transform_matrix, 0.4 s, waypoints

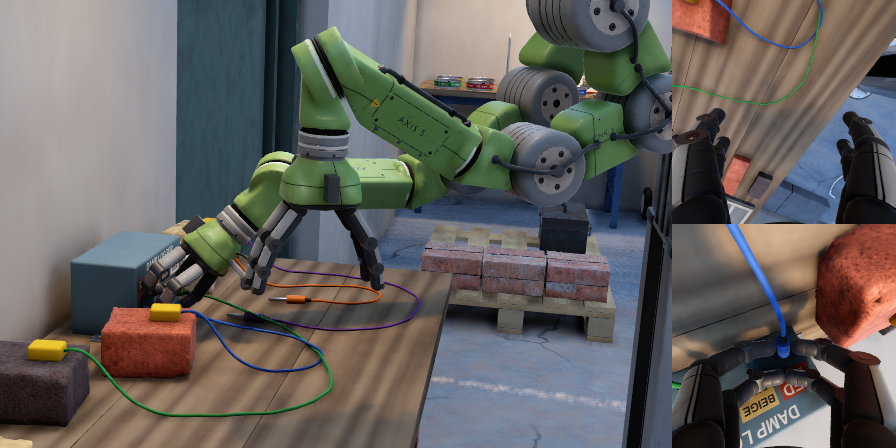R 653 171 47, 64 31 -70, 1 91 41, 14, tips 18 -15 130, 18 15 131, -18 8 131, -18 -7 131. L 383 366 166, 3 -1 -100, -88 -47 -2, 126, tips 18 74 147, 18 -74 147, -18 -74 147, -18 74 147. Base. Camera 169 1551 516, 16 -96 -23, -98 -17 4
right matrix: -0.765 0.005 0.644 0.653 0.265 0.914 0.308 0.171 -0.587 0.406 -0.700 0.047; gripper: 0.014; thumb: 0.018 -0.015 0.130; index: 0.018 0.015 0.131; middle: -0.018 0.008 0.131; ring: -0.018 -0.007 0.131
left matrix: 0.471 -0.882 0.025 0.383 -0.882 -0.472 -0.010 0.366 0.021 -0.018 -1.000 0.166; gripper: 0.126; thumb: 0.018 0.074 0.147; index: 0.018 -0.074 0.147; middle: -0.018 -0.074 0.147; ring: -0.018 0.074 0.147
base: 0.000 0.000 0.000

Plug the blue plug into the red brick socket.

right matrix: -0.675 -0.003 0.737 0.635 0.299 0.913 0.277 0.170 -0.674 0.407 -0.616 0.046; thumb: 0.018 -0.016 0.131; index: 0.018 0.015 0.130; middle: -0.018 0.015 0.131; ring: -0.018 -0.015 0.131
left matrix: 0.471 -0.882 0.026 0.383 -0.882 -0.472 -0.010 0.366 0.021 -0.019 -1.000 0.166
